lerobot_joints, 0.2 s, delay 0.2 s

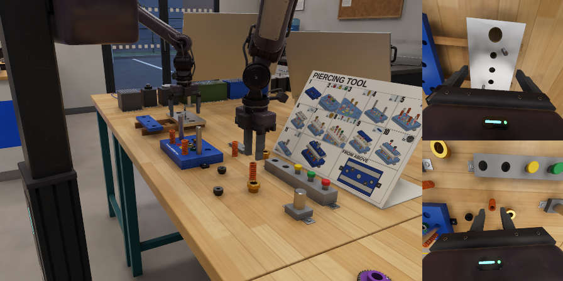R joints 85 63 -123 113 -55 -16 -42, 355 -285 81, 0 0 -100, -4 -100 0, 34. L joints 81 45 -117 82 -56 -3 28, 488 287 58, 0 0 -100, 99 -17 0, 110. Torso joints 907. Base. Camera -219 -888 403, 55 77 -33, 81 -58 -1
{"right_j1.pos": 85.1, "right_j2.pos": 63.4, "right_j3.pos": -123.2, "right_j4.pos": 113.4, "right_j5.pos": -55.0, "right_j6.pos": -16.2, "right_j7.pos": -42.2, "right_grip.pos": 31, "left_j1.pos": 80.9, "left_j2.pos": 45.2, "left_j3.pos": -116.8, "left_j4.pos": 82.4, "left_j5.pos": -55.9, "left_j6.pos": -2.5, "left_j7.pos": 28.2, "left_grip.pos": 100, "t1.pos": 906.7, "forward.pos": 0.0, "left.pos": 0.0, "turn_left.pos": 0.0}

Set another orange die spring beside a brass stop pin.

{"right_j1.pos": 85.1, "right_j2.pos": 63.1, "right_j3.pos": -123.1, "right_j4.pos": 113.4, "right_j5.pos": -55.1, "right_j6.pos": -16.2, "right_j7.pos": -41.8, "right_grip.pos": 31, "left_j1.pos": 80.8, "left_j2.pos": 45.2, "left_j3.pos": -116.8, "left_j4.pos": 82.4, "left_j5.pos": -55.9, "left_j6.pos": -2.5, "left_j7.pos": 28.2, "left_grip.pos": 100, "t1.pos": 906.7, "forward.pos": -0.1, "left.pos": 0.0, "turn_left.pos": 0.0}
